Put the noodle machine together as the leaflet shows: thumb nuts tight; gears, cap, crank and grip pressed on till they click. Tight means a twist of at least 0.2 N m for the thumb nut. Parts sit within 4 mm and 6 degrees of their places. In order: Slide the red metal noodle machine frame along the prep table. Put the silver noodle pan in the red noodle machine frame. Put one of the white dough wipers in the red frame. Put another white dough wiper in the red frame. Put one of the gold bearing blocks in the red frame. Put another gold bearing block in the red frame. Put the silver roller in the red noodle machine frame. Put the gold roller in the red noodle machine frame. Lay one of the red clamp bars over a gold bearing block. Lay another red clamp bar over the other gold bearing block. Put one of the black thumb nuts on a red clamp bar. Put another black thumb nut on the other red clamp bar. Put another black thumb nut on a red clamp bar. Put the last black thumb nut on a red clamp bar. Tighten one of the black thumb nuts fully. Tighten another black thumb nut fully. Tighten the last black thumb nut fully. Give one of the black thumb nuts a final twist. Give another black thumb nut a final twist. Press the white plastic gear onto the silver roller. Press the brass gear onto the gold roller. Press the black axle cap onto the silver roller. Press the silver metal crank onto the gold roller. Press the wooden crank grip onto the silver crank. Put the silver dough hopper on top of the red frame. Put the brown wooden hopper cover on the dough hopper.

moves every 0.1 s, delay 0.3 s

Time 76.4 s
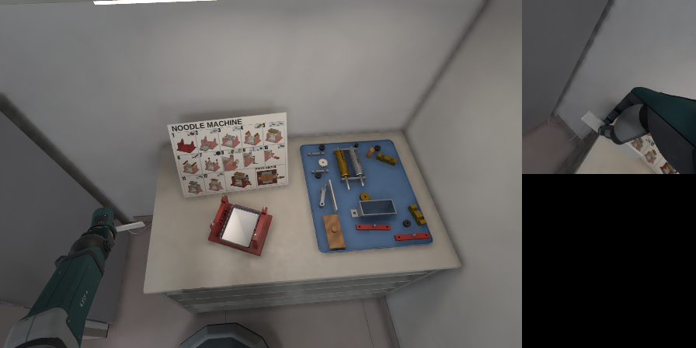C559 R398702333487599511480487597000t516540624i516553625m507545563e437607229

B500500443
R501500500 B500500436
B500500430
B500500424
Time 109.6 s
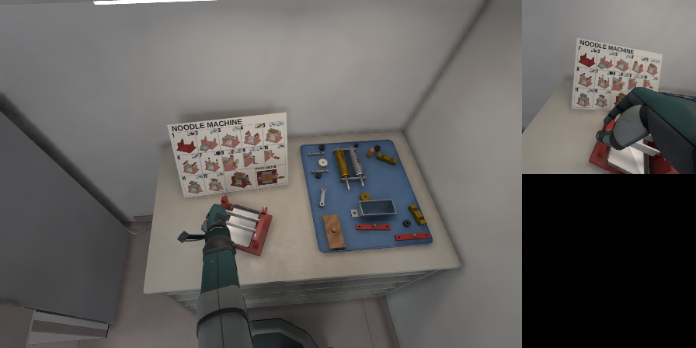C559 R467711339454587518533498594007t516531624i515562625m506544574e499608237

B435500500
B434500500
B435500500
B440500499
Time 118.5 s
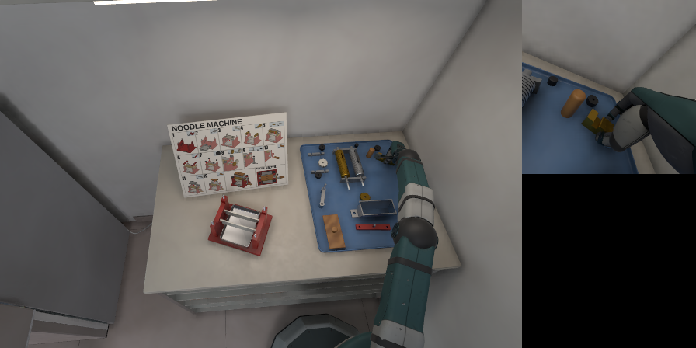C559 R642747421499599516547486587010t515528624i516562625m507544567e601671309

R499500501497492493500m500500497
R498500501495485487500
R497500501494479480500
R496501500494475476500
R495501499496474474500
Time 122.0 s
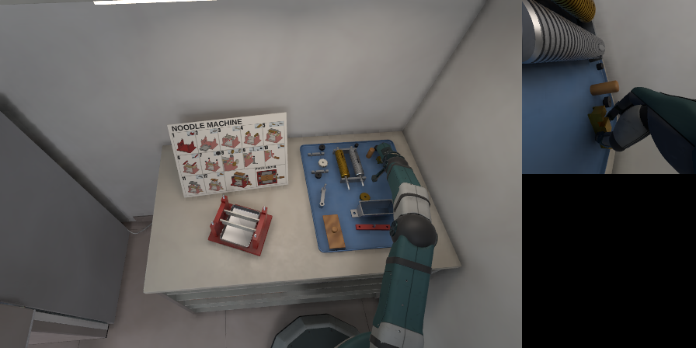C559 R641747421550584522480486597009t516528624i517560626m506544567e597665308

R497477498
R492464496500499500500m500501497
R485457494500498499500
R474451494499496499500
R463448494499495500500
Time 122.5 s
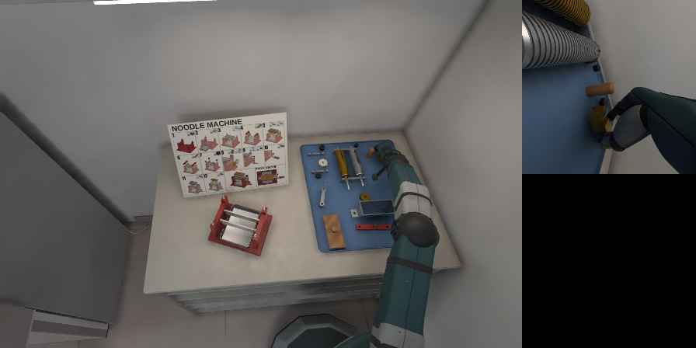C559 R640741421550584523480486597009t516528624i516560626m506544564e596659306

R451449495498493500500
R443454495498491499500
R437460495498490499500
R434465494499490500500
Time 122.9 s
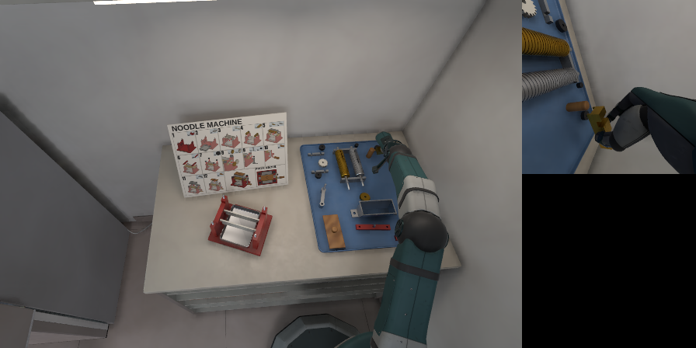C559 R628721419549583525474487596009t516528624i516560626m506545563e589643300

R431470492499489500500
R429473490498489499500
R428477488498488499500
R428480485498488500500
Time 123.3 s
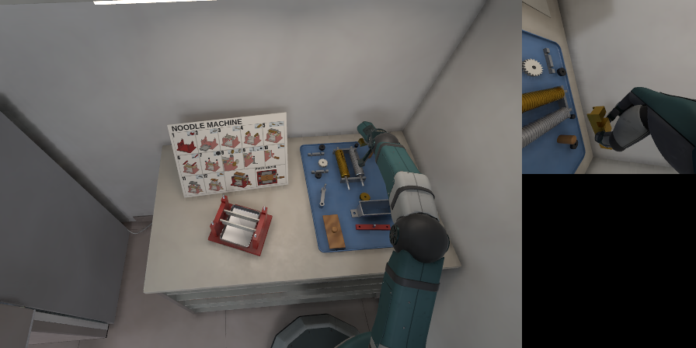C559 R603705416546583531460489591009t516528624i516560626m506545563e578631292

R427483483499488500500
R427485480499488499500
R427488477499487499500
R428490475498487499500
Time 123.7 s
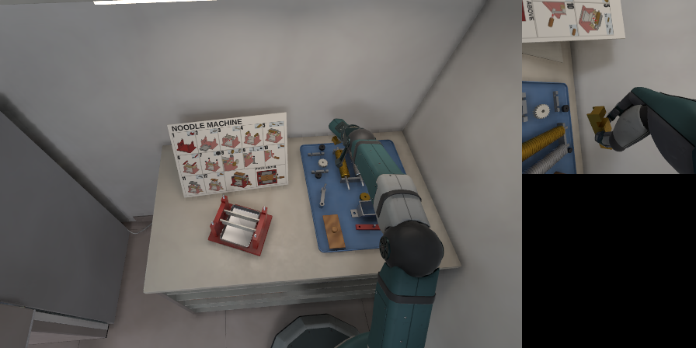C559 R574696411542583536445491583009t516528624i516560626m506545563e568624285

R428493472498487499500
R429495469499487499500
R430497466499487499500
R432499463499486499500
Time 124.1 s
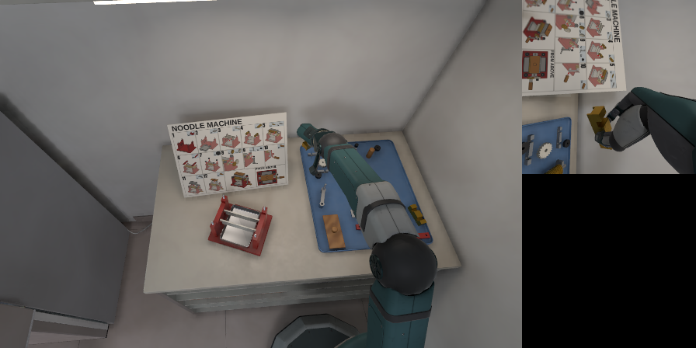C559 R545692402536583542431493572009t516528624i516560626m506545563e561619277

R433502461499486499500
R435505459499486499500
R436509456499486499500
R438512454499486499500
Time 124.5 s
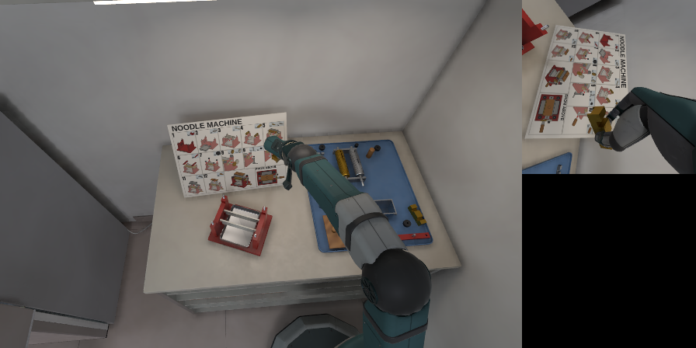C559 R517691388529583548418495557009t516528624i516560626m506545563e555615270

R441518453499486499500
R444523455499486498500
R450528460499488498500
R457532467499490499500
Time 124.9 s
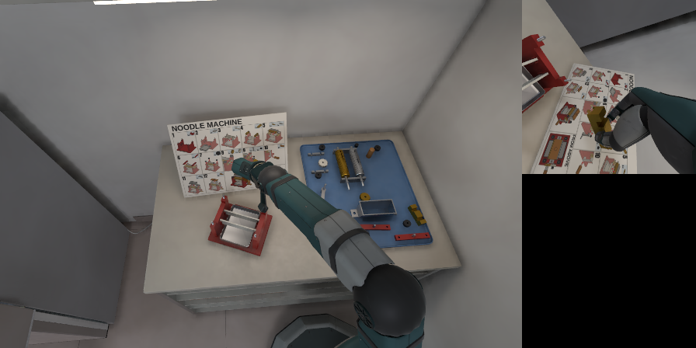C559 R493695370521583552408498540009t516528624i516560626m506545563e549614264

R467534478499492499500
R476533488500495499500
R485528495500497500500
R492521498
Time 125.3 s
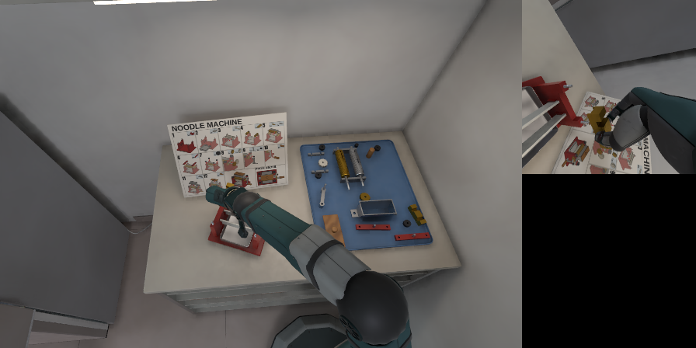C559 R474707356514583554403500525009t516528624i516560626m506545563e542616265

R497511499
R499504499
hold
hold
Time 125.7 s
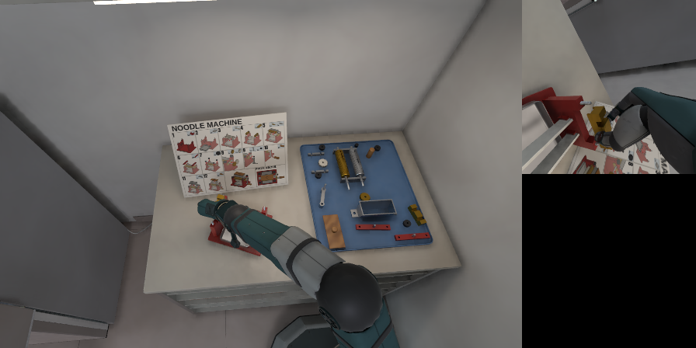C559 R469718354513583555402501521009t516528624i516560626m506545563e538620268

R498502500492501494500
R497504501485502490500
R497505501488501492500
R499504500
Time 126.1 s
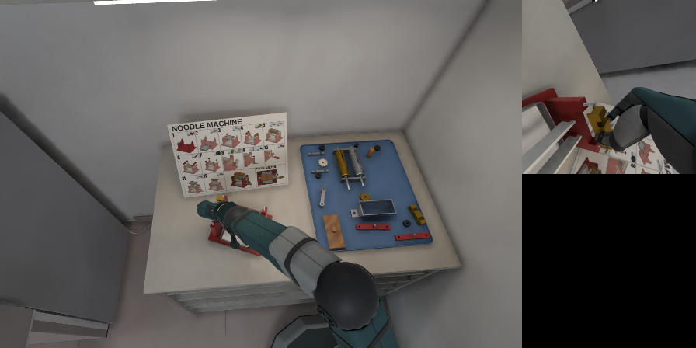C559 R469718354513583554402502521009t516528624i516560626m506545563e537621269

R500502499499500499500
hold
R500500501
R501499502
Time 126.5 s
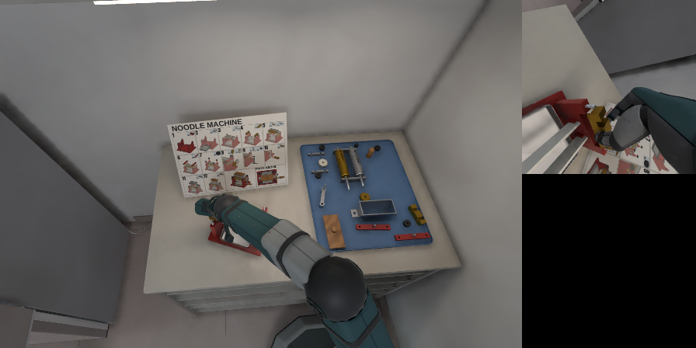C559 R468721354522588542403514522009t516528624i516560626m506545563e534623272

hold
R501500501
R500502500
R500505499
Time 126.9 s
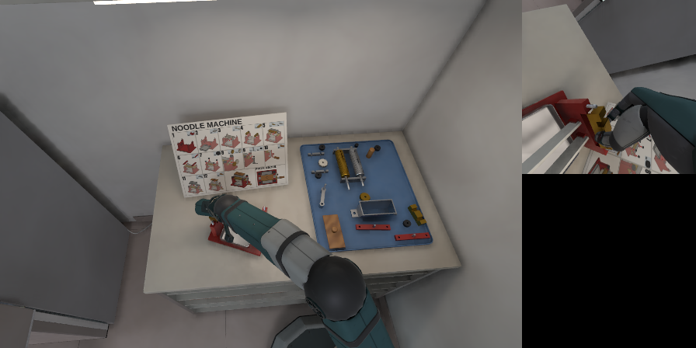C559 R468721354522588542403514522009t516528624i516560626m506545563e534624272

R500506499
R500507499
R500506499
R500505499
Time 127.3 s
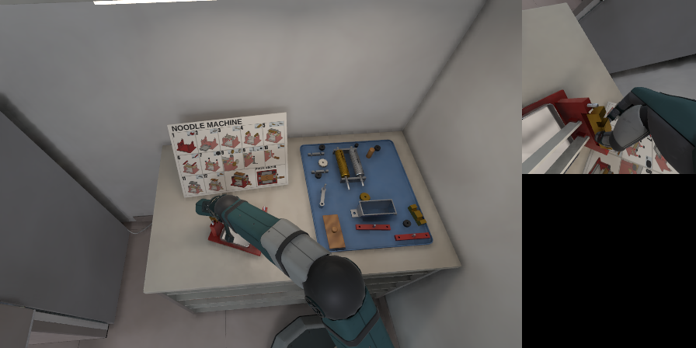C559 R468723354522588542403514522009t516528624i516560626m506545563e534624273

R500503500
hold
R502500499
R503499499
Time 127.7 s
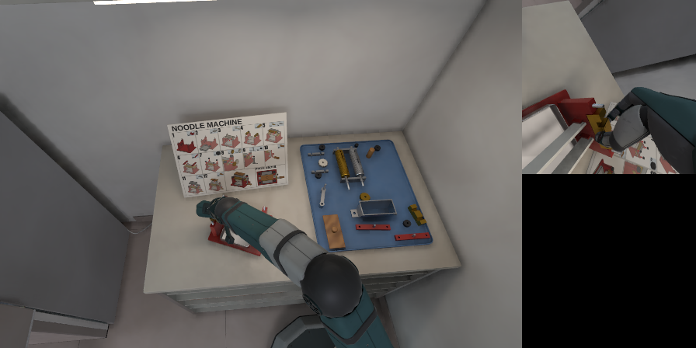C559 R468725354522588542403514522009t516528624i516560626m506545563e533625273

hold
R501500499
R501501499
R501503500
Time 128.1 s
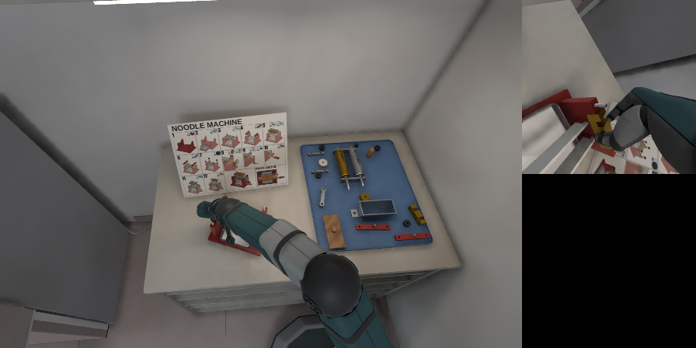C559 R469726354522588542403514522009t516528624i515560626m506545563e533625273

R500503500
hold
hold
R501501500t501516496i503485495
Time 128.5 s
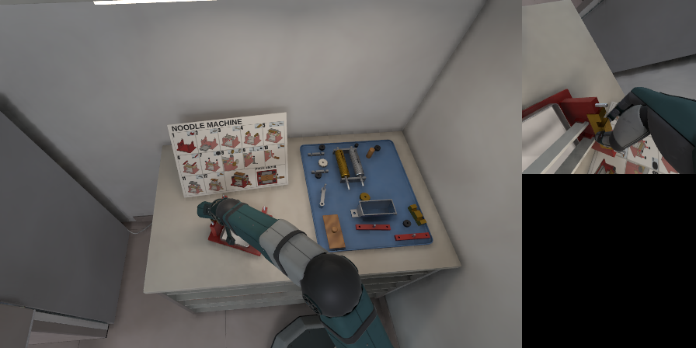C559 R469726354522588542403514522009t516528624i515560626m506545563e533625274

Rt500505499i501495499
Rt500499500i500501500
Rt500497500i499503500
R500501500t500495500i499504500
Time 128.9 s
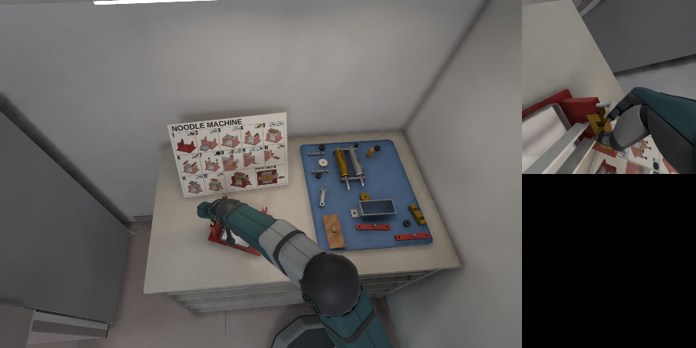C559 R469726354522588542403514522010t516528624i516560626m506545563e533625274

Rt499494499i499509499m500499505
Rt499496500i500507500m500499504
Rt499500500m500499508
R500498500i500501500m500500504
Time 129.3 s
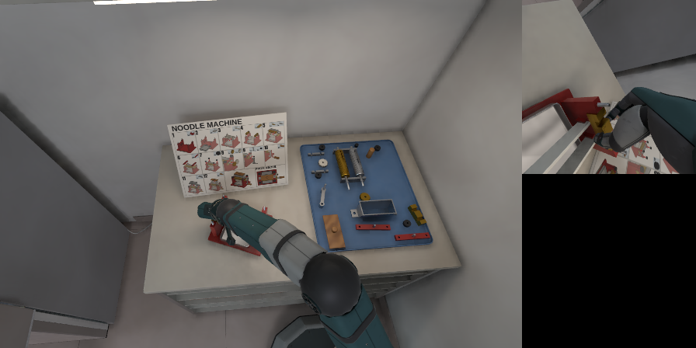C559 R469727354522588542403514522016t516524625i515564626m506545563e533625274

R500493500t500502500m500501504
R500486500m500500502
R500481500t500501500i500499500m500500502
R500479500m500500502
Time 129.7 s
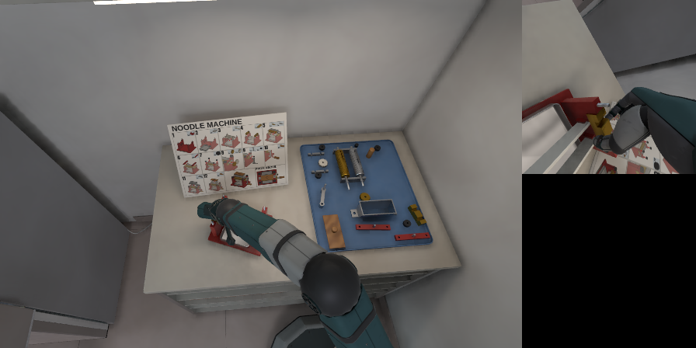C559 R469726354522588542403514522020t515522624i515571626m506544570e533625273

R500486500m500500502
Rm500500502
hold
Rm500500501
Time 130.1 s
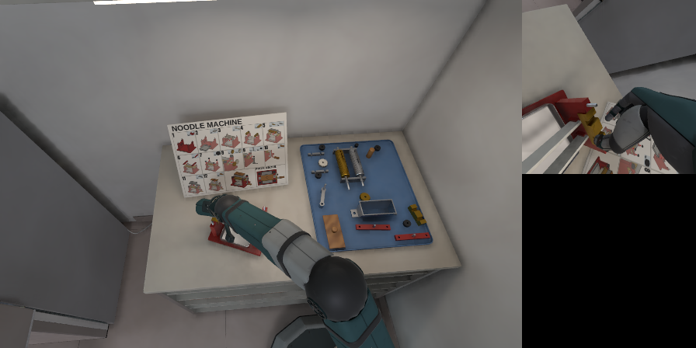C559 R469718354522588542403514522018t515524624i515570626m506544572e535622271

R502499500500501501500t500498500i500502500
R509495500499505503500
R519490501498510505500t500498500
R530489507498514507500
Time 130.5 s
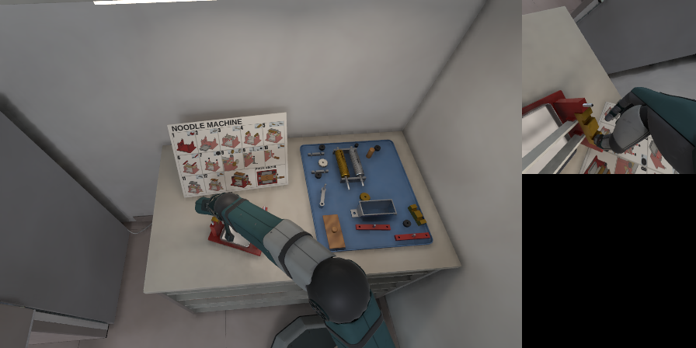C559 R469718354522588542403514522018t515523624i515570626m506544574e535622271

R540490513497518508500
R550492519497522509500
R558492523497524510500
R566493525498526511500
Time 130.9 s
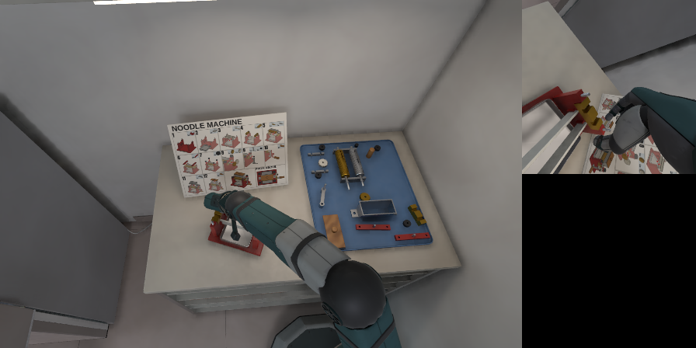C559 R482714357521592533410505543021t515522624i515572626m506544574e542618269

R570495525498527511500
R573496522499527511500
R575497520499527511500
R576498517500526511500
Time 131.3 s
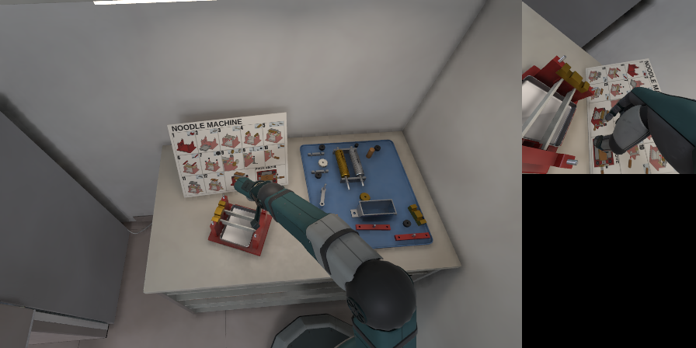C559 R505712365517596524429495570021t515521624i515572626m506544574e552615268

R577499515501526511500
R578501510501526511500
R578502506502526511500
R578502503503526511500
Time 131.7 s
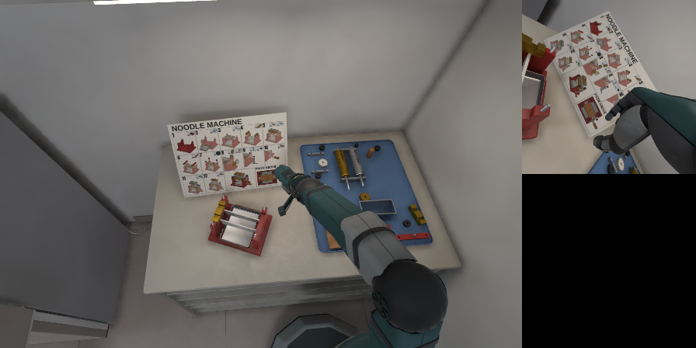C559 R538711372507598519466485593021t515521624i515572626m506544574e561613267

R579503500503526511500
R579504496503526511500
R578505492504526511500
R577506488505526511500
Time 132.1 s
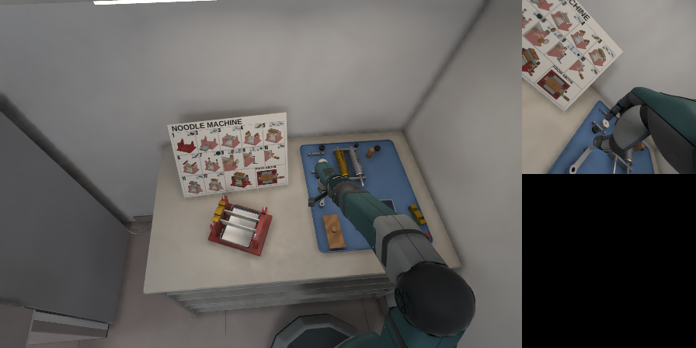C559 R568712373498598521506479598021t515521624i515572626m506544574e569612265

R577508485506526511500
R576509481507526511500
R575510478507526510500
R574513475508526510500
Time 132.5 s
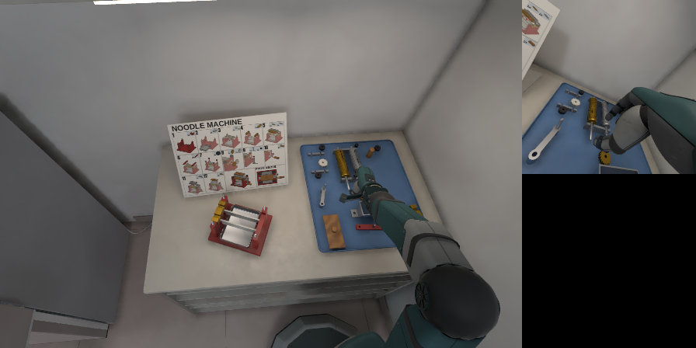C559 R594714370491595529540477589021t515521624i515572626m506544574e576612264

R572515473509526510500
R569518471510525510500
R566521470510525510500
R560524473510523510500
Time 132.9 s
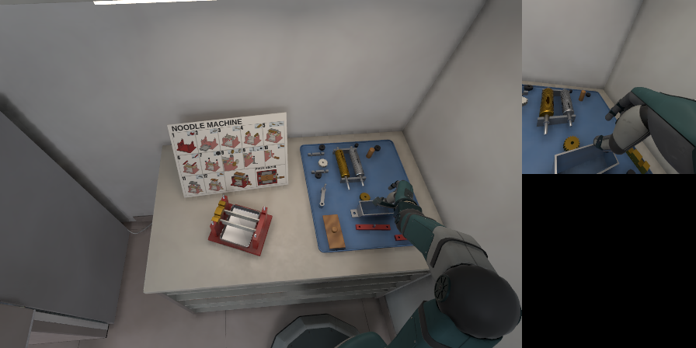C559 R626719360490588546576477561021t515521624i515572626m506544574e585613265

R552526478510520508500
R541528486509515507500
R530529494508511505500
R518525500506507504500
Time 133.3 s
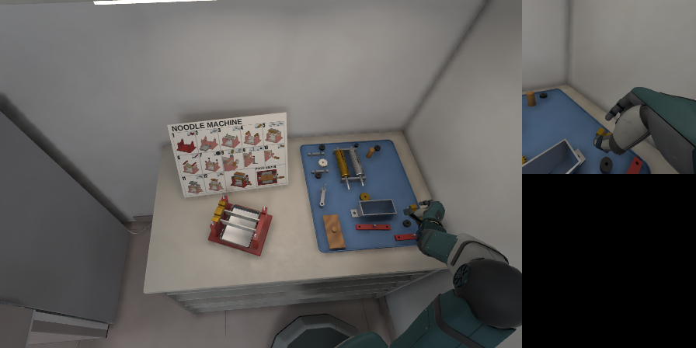C559 R648729351494579560593483532021t515521624i515572626m506544574e596618269

R509520503
R504511502501501500500
hold
hold
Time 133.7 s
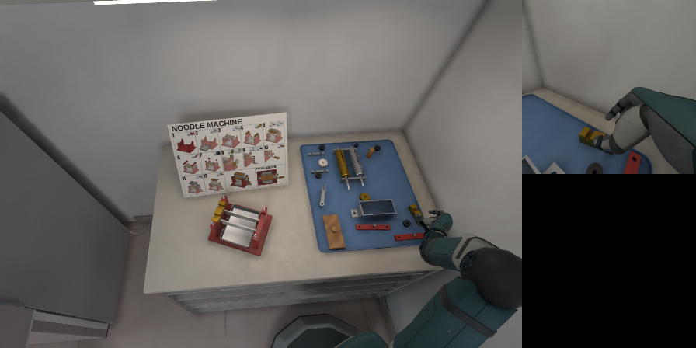C559 R655738352495575566596486523021t515521624i515572626m506544574e605626276

hold
R500506503500500501500
R499513506
R499517508
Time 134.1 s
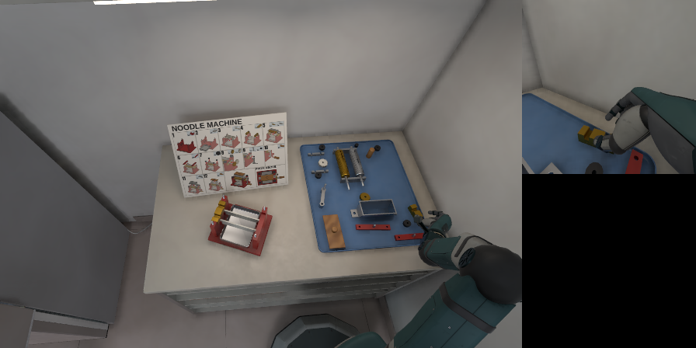C559 R655738352496575566596485523021t515521624i515572626m506544574e605627276

R499517508501499500500
R499514506
R500511504
hold
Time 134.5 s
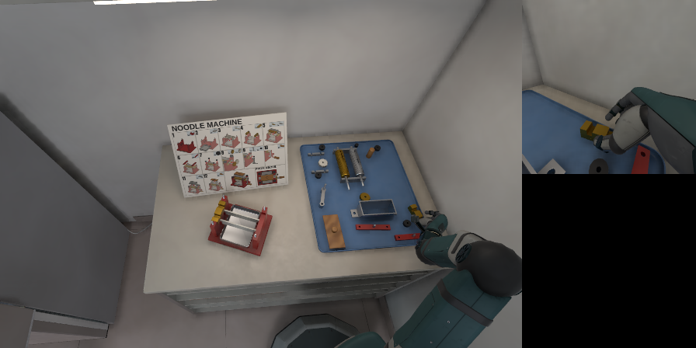C559 R655744355494574567596486524021t515521624i515572626m506544574e608632281

R500502500
hold
Rt500506500i500494500
hold
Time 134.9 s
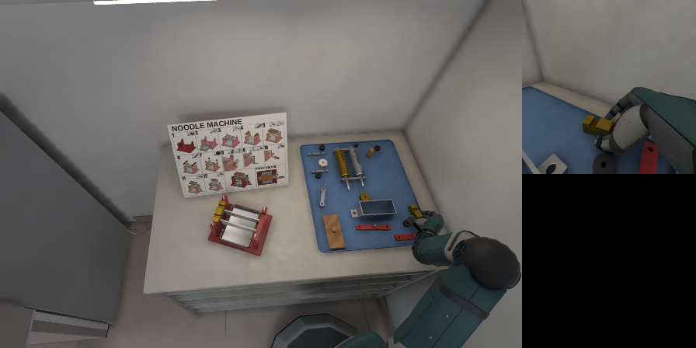C559 R655747356494574567596486524021t515521624i515572626m506544574e609634282

Ri500494500
Rt500505500i500499499
Rt500501500i500496499
Rt500507498i501489497m500500499
Rt501514496i502481495m500500497
Rt501518494i503476493
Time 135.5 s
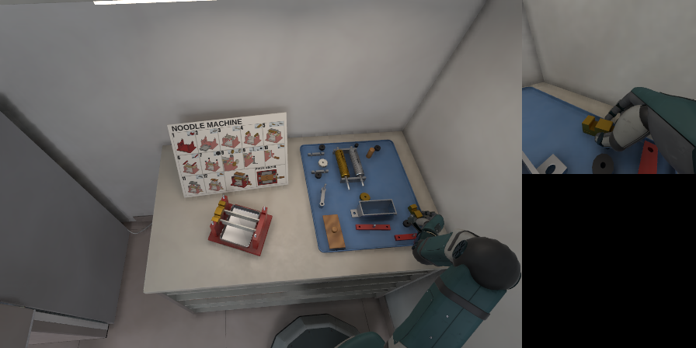C559 R655747356494574567596486524014t515528625i515570626m506544574e609634282

Rm500500497
Rt501512496m500500497
R497501500m500500497
Rm500500497
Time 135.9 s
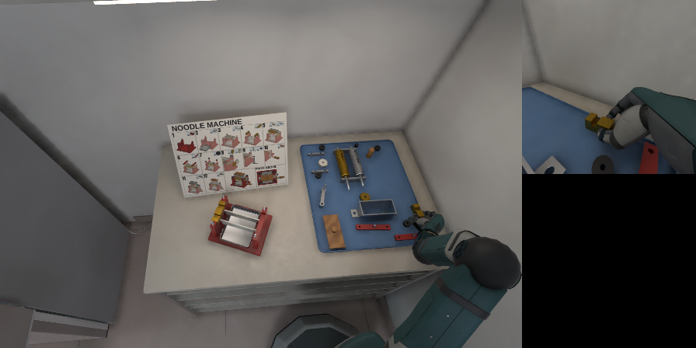C559 R655747356494574567596486524006t516535623i515568626m506544570e609634282

Rm500500497
Rm500500497
hold
Rm500500497
hold
R497496500
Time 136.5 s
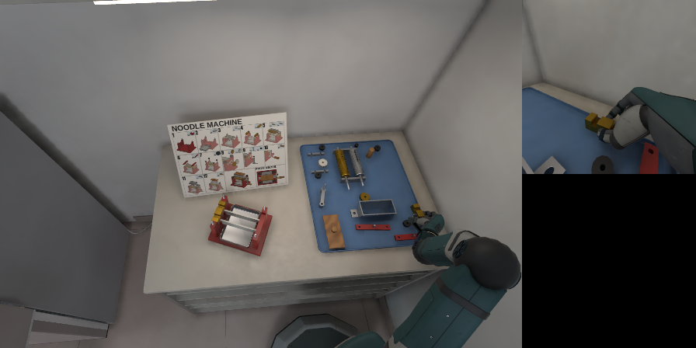C559 R655747356494574567596486524006t516535623i515568625m507544565e609634283

R497488501m500501499
R495482510500498501500
R492482522500496500500
R489487531500495500500t502516495i503483495
R487494536500494500500
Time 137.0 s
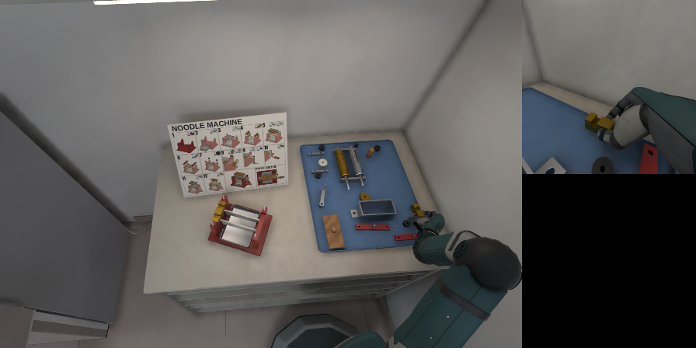C559 R655744356494574567596486524007t515532623i515565625m507544563e607632281

R487502534500494500500
R488511527500495500500
R492515516
R496514506
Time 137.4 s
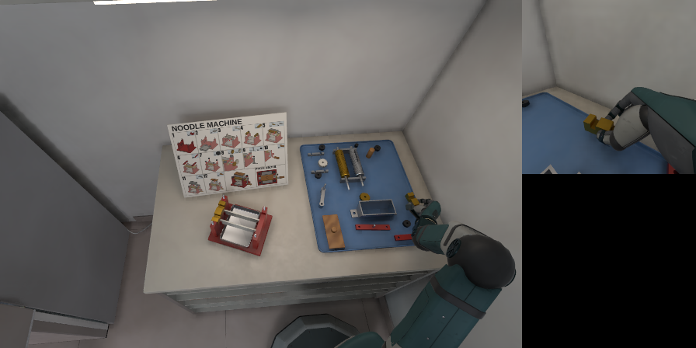C559 R649741371488574566594486532008t515532623i516564625m507545563e604634285

R499510501
hold
R499501500
hold
